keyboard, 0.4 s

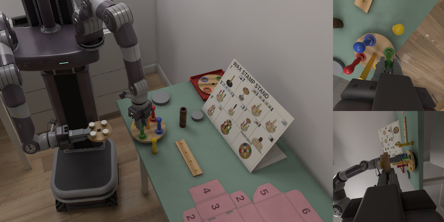R -318 1112 965, 97 0 24, 0 100 0, 11. L -112 1170 1065, 1 100 0, -70 0 -71, 23. Base. Camera 1279, 0 71 70, 100 0 0

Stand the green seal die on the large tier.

R> x11 L> f1 z23
